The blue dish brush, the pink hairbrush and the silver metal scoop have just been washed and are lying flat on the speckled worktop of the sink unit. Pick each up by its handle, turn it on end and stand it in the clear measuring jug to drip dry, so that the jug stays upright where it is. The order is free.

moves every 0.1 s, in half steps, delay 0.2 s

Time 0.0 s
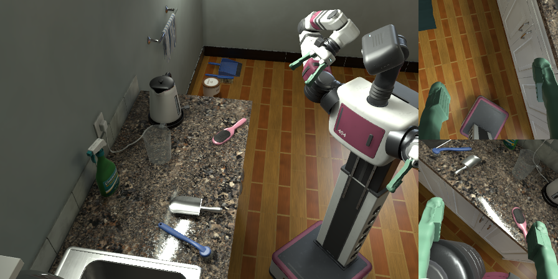C544 R583697536429565474466500594100e603684602 L633700400468583453405474519100e708664417

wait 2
R500500500500500500460
R500500500500500500460
R500500500500500500460
R500500500500500500460
R500500500500500500460
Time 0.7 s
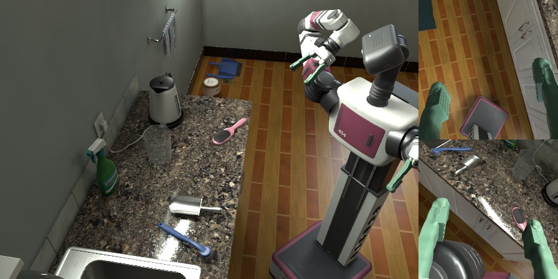C544 R583697536429565474466500594077e603684602 L633700400468583453405474519100e708664417

R500500500500500500466
hold
hold
hold
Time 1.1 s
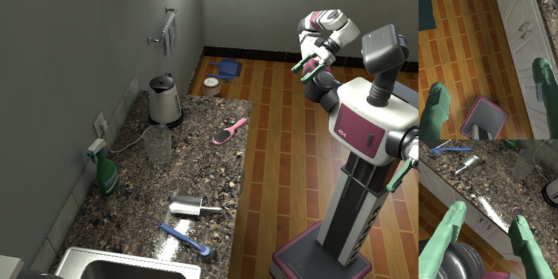C544 R583697536429565474466500594041e603684602 L633700400468583453405474519100e708664417

hold
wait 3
R500500498500498500500
R500500494501496498500
R503502487502492493500
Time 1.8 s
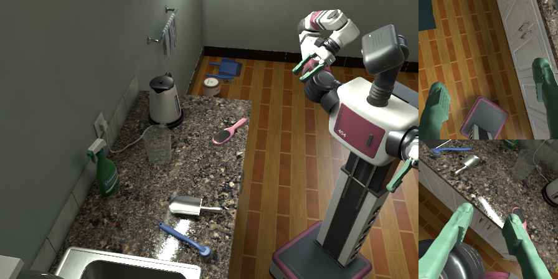C544 R583697536429565474465500594039e602684602 L633700400468583453405474519100e708664417

R506504482501488489500
R506506476503484487500
R507506471502480485500
R510508466501476481500
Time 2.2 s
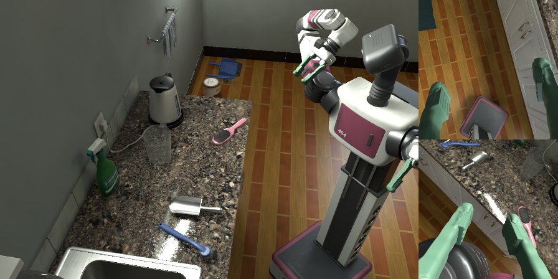C544 R584698531438572468456502590039e599681601 L633700400468582453405474519100e708664417

R515508461500472477500
R518508458499470473500
R524506457498468469500
R527502454495466464500
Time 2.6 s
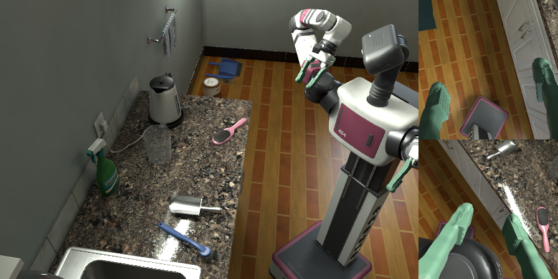C544 R587700524457580459441509580039e590678598 L633700400468582453405474519100e708664417

R531500451492466459500
R533496450489468455500
R531486451486468452500
R529476451480470445500
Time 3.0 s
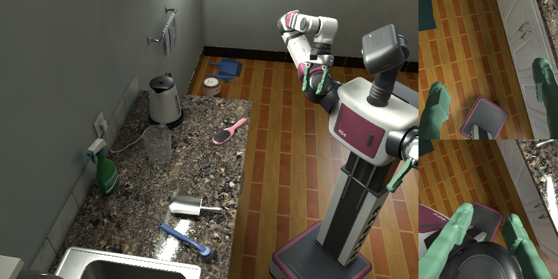C544 R594700512501585447429538559039e576677593 L633700400468582453405474519100e708664417

R525468452476474440500
R515460453474480437500
R498452453469486434500
R480446454466494430500e438584477
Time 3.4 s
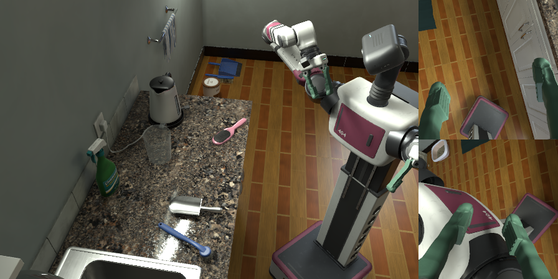C544 R598693503542567438443572540039e561685588 L633700400468582453405474519100e708664417

R458444455467502426500e459592486
R431450458466512424500e468602489
R405460460468520424500e486616493
R378478467471530421500e504620499 Le500498500
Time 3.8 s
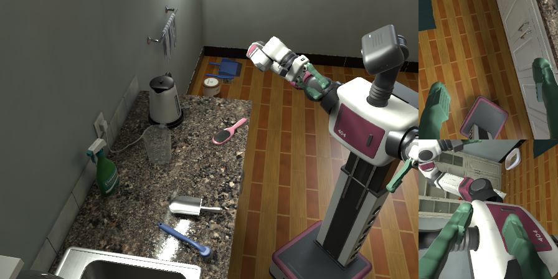C544 R586681492566510425500599514039e550706584 L633700400468583453405474519100e708664417

R355506475475538420500
R332536487477548419500
R308568501479562425500
R297600515483580440500
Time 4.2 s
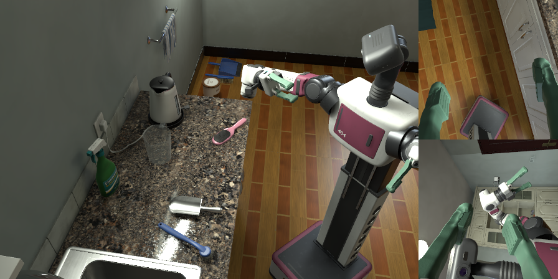C544 R552685489530462413558580485039e555734584 L633700400468583453405474519100e708664417

R308614522491590465500
R336610521508588490500
R367596513522580505500
R392582505532568511500
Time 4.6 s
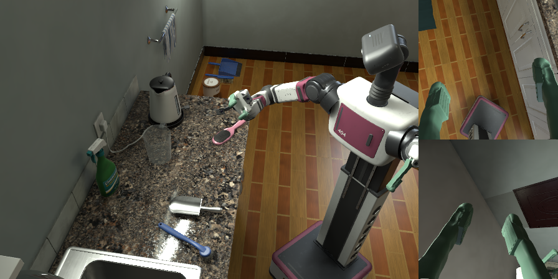C544 R513709494465458416550567445039e569757580 L633700401468582453405474519100e708664417

R410574496538558513500
R429572489545548513500
R442570484549538512500
R453570477552530511500
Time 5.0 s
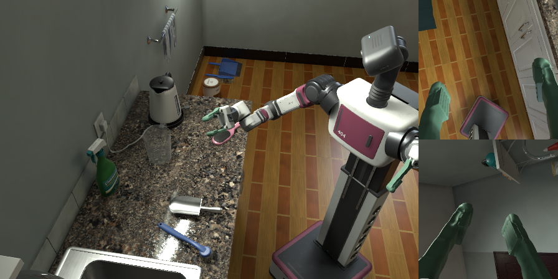C544 R495724493438474426523584450039e571768568 L633700400468583453405474519100e708664417

R463570470554522509500
R475572465553514507500
R486572460555506505500
R495572456554498503500
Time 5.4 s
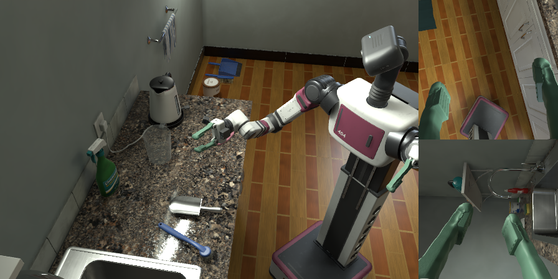C544 R487740487427497432510598485039e571774554 L633700400468583453405474519100e708664418

R503574456554492503500
R509576456554488501500
R515574455553484499500
R520576458555480496500
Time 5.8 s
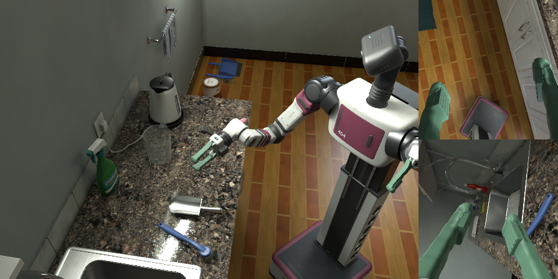C544 R488759476431527433508595531039e571776541 L633700400468583453405474519100e708664418

R525580467554480492500
R527580477551480489500
R528574487546482486500
R526566496541486483500
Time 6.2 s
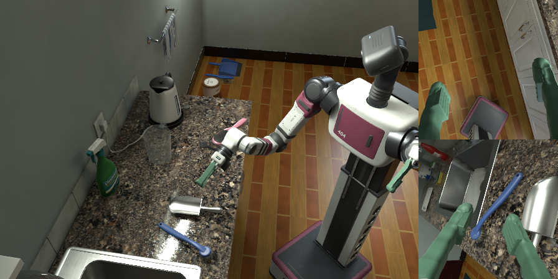C544 R493775469442553439505578563039e571776529 L633700400468583453405474519100e708664418

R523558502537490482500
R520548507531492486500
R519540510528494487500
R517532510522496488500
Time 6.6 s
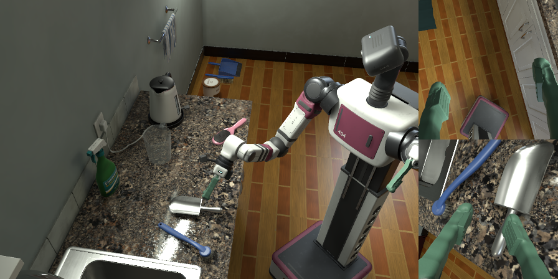C544 R498788469454575452506556582039e571775522 L633700400468583453405474519100e708664417

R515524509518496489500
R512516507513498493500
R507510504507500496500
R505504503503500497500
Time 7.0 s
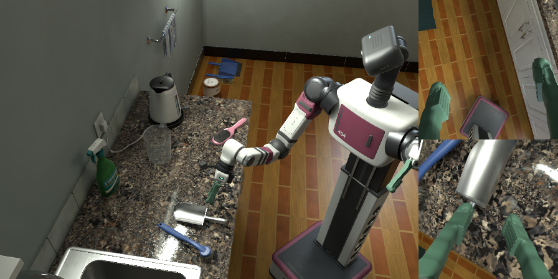C544 R501794471461584462508544590039e571774519 L633700400468583453405474519100e708664417

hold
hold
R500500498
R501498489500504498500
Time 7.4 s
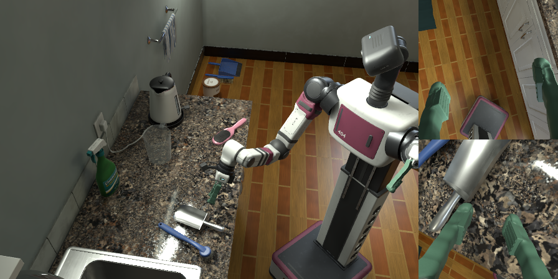C544 R502794471463585463508542590039e571774518 L633700400468583453405474519100e708664417

R507496480499510496500
R515494461499520494500
R523490443498530490500
R524490434497532488500
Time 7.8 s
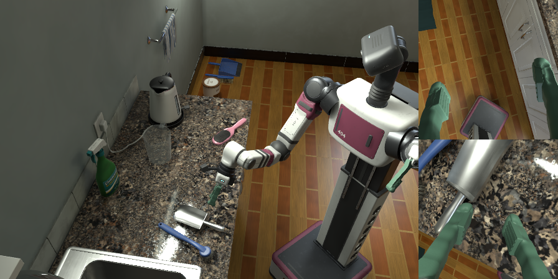C544 R504793465462586467520543588039e572772513 L633700401468582453405474519100e708664417

R523490436498530490500
R517492454498524492500
R510494475499516494500
R504498491
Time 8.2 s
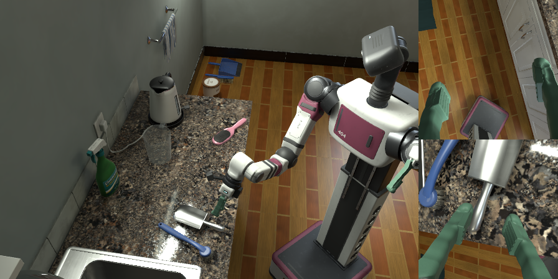C544 R508791453462589473541542581039e575767500 L633700400468583453405474519100e708664418

R501500498
hold
hold
R497510497
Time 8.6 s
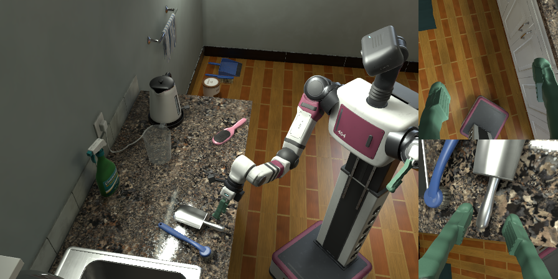C544 R509791452462589474542542580039e576766498 L633700401468583453405474519100e708664417

R492522494500502500500
R487536489
R482544486498502500500
R482544488
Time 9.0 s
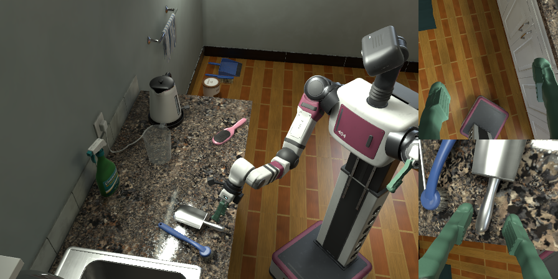C544 R507796451462589474543542580039e575766498 L633700400468583453405474519100e708664417

R485538489
R490526492
R493514496
R497506497
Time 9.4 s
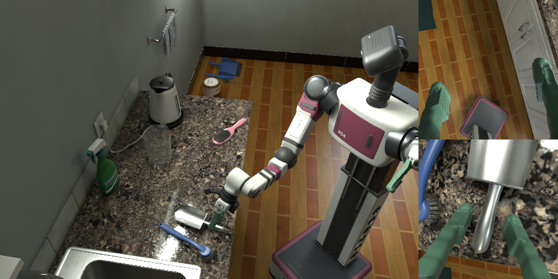C544 R504805448462589474544542579039e573765498 L633700400468583453405474519100e708664417

R500502500
hold
R500500500500500500484
hold
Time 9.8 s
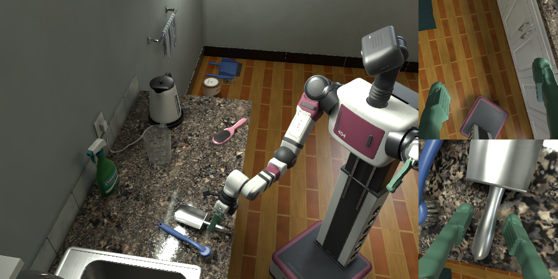C544 R503805448462589474544542579039e573765498 L633700400468583453405474519100e708664417

hold
hold
hold
hold
hold
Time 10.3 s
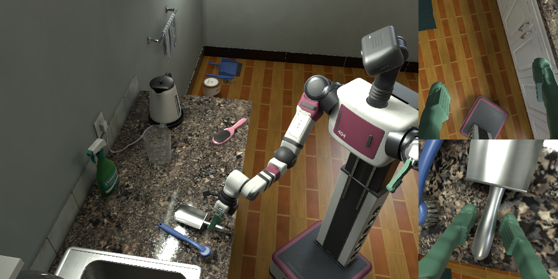C544 R503805448462589474544542579023e573765498 L633700400468583453405474519100e708664417

R498504500
R498506499500500500478
R498504499
hold
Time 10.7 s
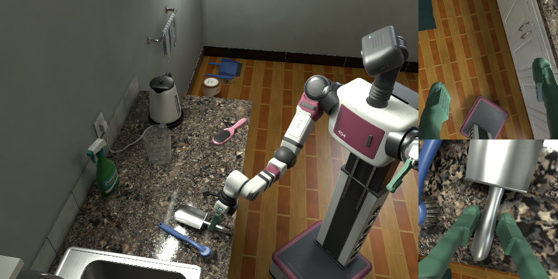C544 R503806448462589474544542579023e573765498 L633700400468583453405474519100e708664417

hold
hold
hold
hold
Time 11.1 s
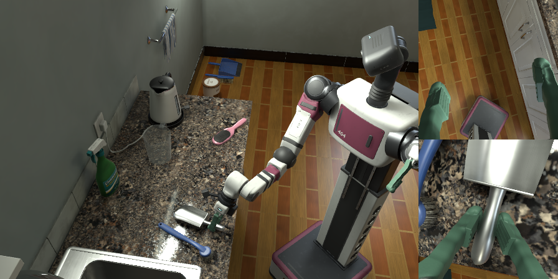C544 R503806448462589474544542579017e573764498 L633700400468583453405474519100e708664417

hold
hold
hold
R498490499497502497500
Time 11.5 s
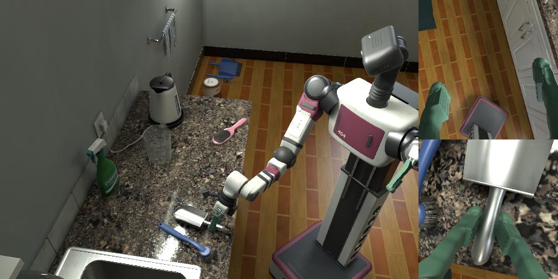C544 R503806448462589474544542579016e573764498 L633700400468583453405474519100e708664417

R497480495491506490500
R491468490481510484500
R486456487474514480500
R480446485467520477500
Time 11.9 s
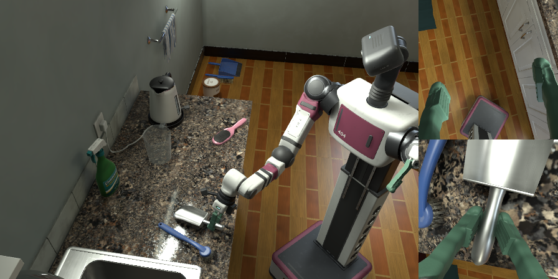C544 R502801446468589467552546572016e569763499 L633700400468583453405474519100e708664417

R473440482463524476500
R467442486460528479500
R464448489459530484500
R461454493458532490500
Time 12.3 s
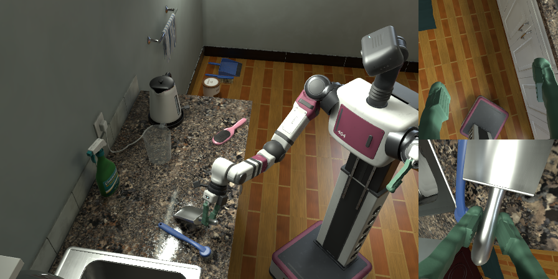C544 R496790443475583450570551549016e560759503 L633700400468583453405474519100e708664417

R460456498461536491500
R458456507463538493500
R455450518467538498500
R455444532475538498500
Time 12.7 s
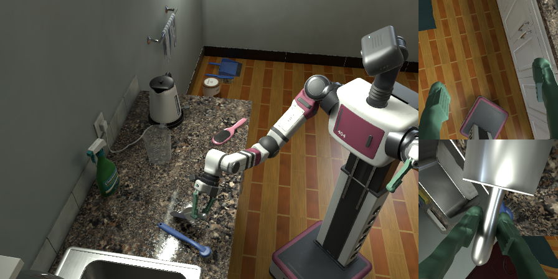C544 R487780442465568435583555512016e557760509 L633700400468583453405474519100e708664417

R450434548481538499500
R448424563487540499500
R445418576491542498500
R445418584491544496500
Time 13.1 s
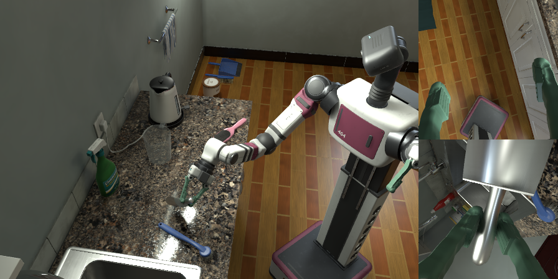C544 R475763455444558441581552475016e554759514 L633700400468583453405474519100e708664417

R445420590489546497500
R446424594487548499500
R446426596485550500500
R449430600484552500500
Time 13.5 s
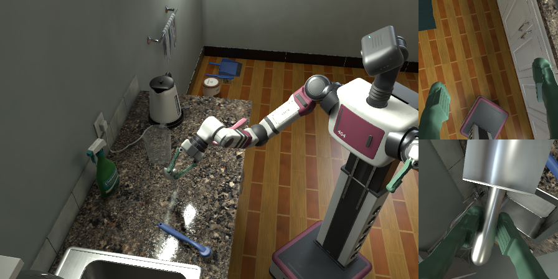C544 R462746475427555458568546443016e547753521 L633700400468583453405474519100e708664417

R451434601482552501500
R452438605478552503500
R455440608477550506500
R458446612477550506500
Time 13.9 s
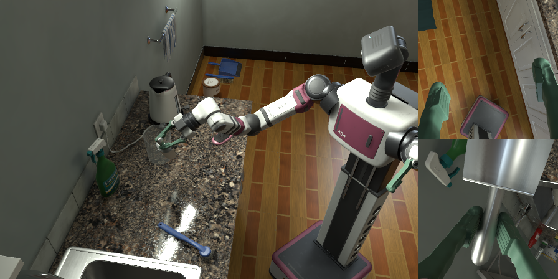C544 R453733495416550479543537417016e541745529 L633700400468583453405474519100e708664417

R462454617477550508500
R463464621476548510500
R467474620476546512500
R472488610481540513500
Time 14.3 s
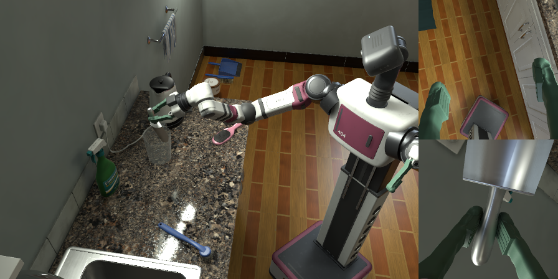C544 R443722524410542506503518402016e537738537 L633700400468583453405474519100e708664417

R479498594485534512500
R486504566490524509500
R491504537495514505500
R496502517499506502500
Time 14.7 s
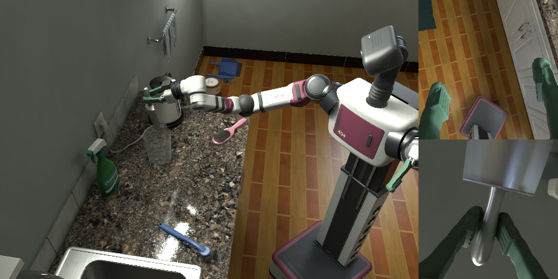C544 R439722542409537521481508402016e537736544 L633700401468583453405474519100e708664417

hold
R502500500500500500500
hold
R502502500
R500514498
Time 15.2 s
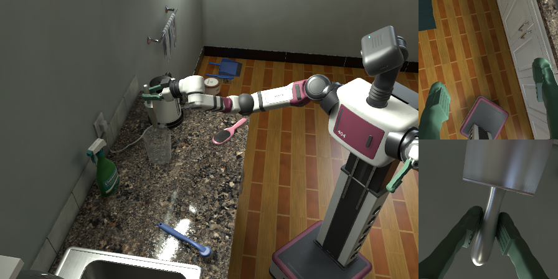C544 R438722544410536523478506403016e537736545 L633700400468583453405474519100e708664417

R498528499500500498500
R495548497501500496500
R493566496502500493500
R490578494502500493500
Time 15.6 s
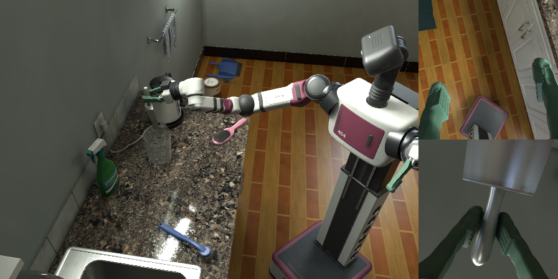C544 R438726544410537523478507403016e538738544 L633700400468583453405474519100e708664417

R491580496502500493500
R493572496500498494500
R493562496501498496500
R495552497501500496500
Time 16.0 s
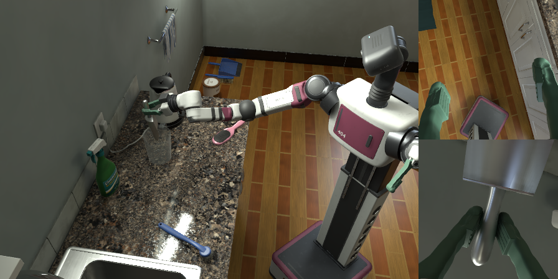C544 R435744543412541524478509403016e540743541 L633700400468583453405474519100e708664417

R495546497501500496500
R495544497501500496500
R495542497501500496500
R495540497501500496500
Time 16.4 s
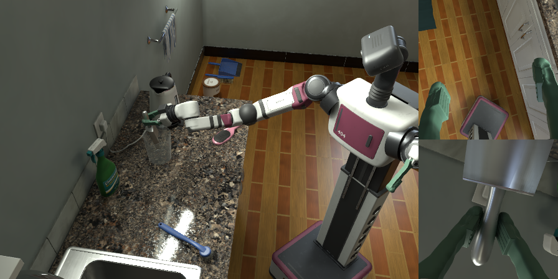C544 R434756542413544524479511403016e540745538 L633700400468583453405474519100e708664417

R497536497503500495500
R498528499
R498516499500500498500
R500508500
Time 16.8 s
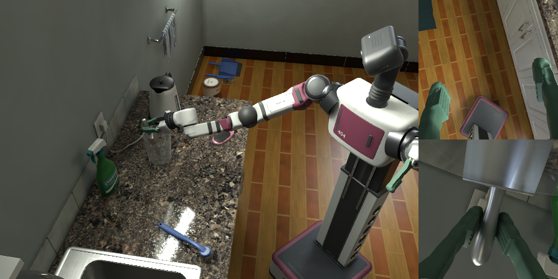C544 R433764542415547524479513403016e540744534 L633700400468583453405474519100e708664417

hold
hold
R502498500
hold
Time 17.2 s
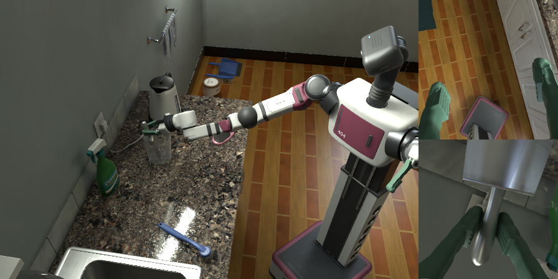C544 R433766542415547524479513403016e539744534 L633700400468583453405474519100e708664417

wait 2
R500504500
R500508500
R500510500e501492496
R500510500
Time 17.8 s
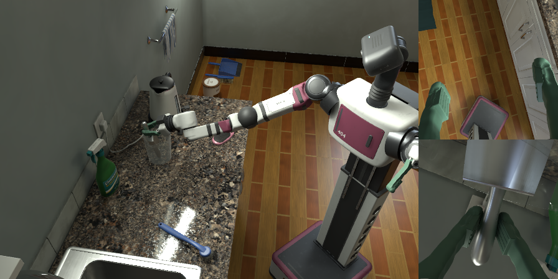C544 R432767542415547524479513403016e540744534 L633700400468583453405474519100e708664417

R502510500
R502514501
R498500500500500500500
R499500502500500498500
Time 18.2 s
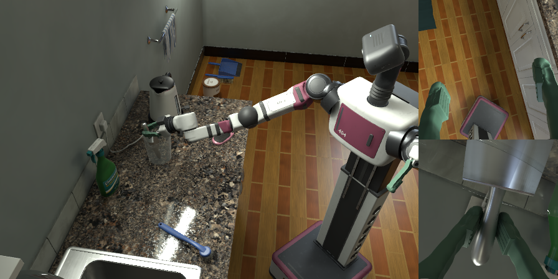C544 R433768541415546524479513403016e540743533 L633700400468583453405474519100e708664417

hold
hold
hold
R502500500
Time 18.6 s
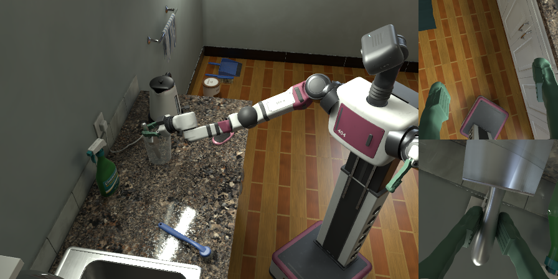C544 R432768542415547524480512403015e540743533 L633700400468583453405474519100e708664417

R500500500500500500519
R500500500
hold
hold
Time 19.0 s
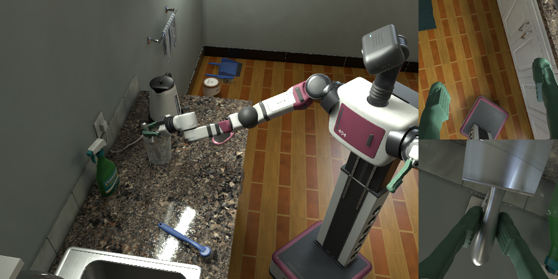C544 R432768542415547524480513403016e540743533 L633700400468583453405474519100e708664417

hold
hold
hold
hold
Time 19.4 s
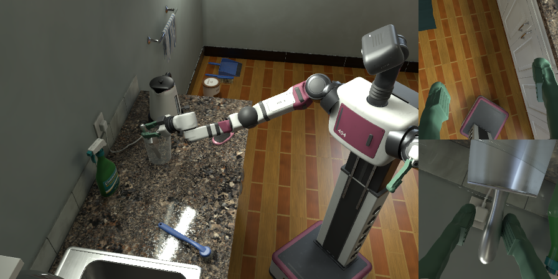C544 R432768542415547524480513403035e540743533 L633700400468583453405474519100e708664417

hold
R504498499
R510492498
R519484495
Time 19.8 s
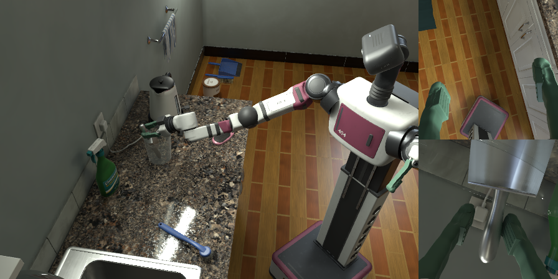C544 R433768542415547524479513403035e540744534 L633700400468583453405474519100e708664417

R530476495
R545470497501500496500
R556468502502500491522
R568476518506496482500
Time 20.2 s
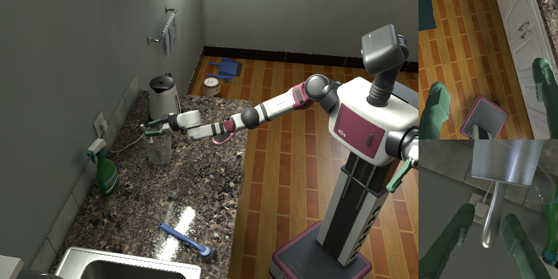C544 R439763540416548524480513403035e544750540 L633700400468583453405474519100e708664417

R579486536510490473500
R588502552511484462500
R593518565515480453500
R596532568518476448500
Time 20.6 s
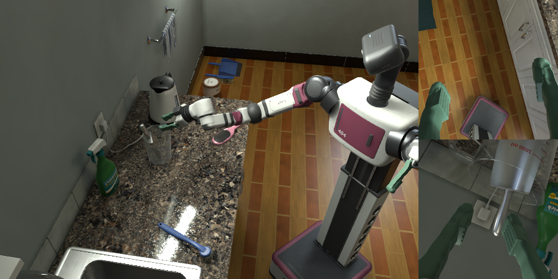C544 R457760547424562522490522403046e549752557 L633700400468583453405474519100e708664417

R596542568520474448500
R598548568519474446500
R599552566517476444500
R601554563515476445500
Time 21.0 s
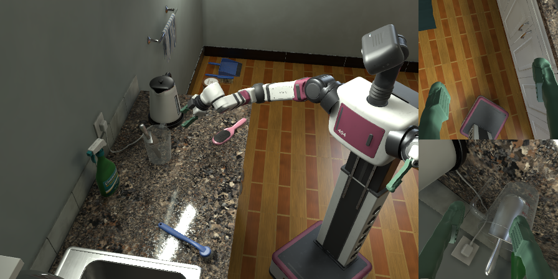C544 R478769562448583520519534408057e557742581 L633700401468583453405474519100e708664417

R603554563513476445500
R607552562509476446500
R606550560506476449500
R608546559504478450500
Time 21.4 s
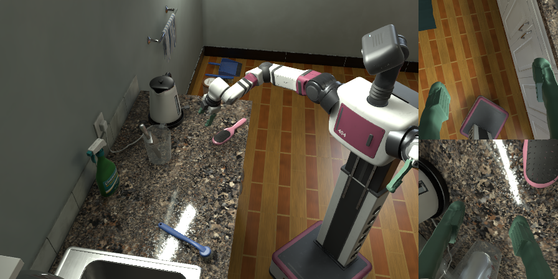C544 R504782577484596522552527419057e565726596 L633700400468583453405474519100e708664417

R607540557504480450500
R596532552501482456500
R579526544499484465500
R557516531499490473500
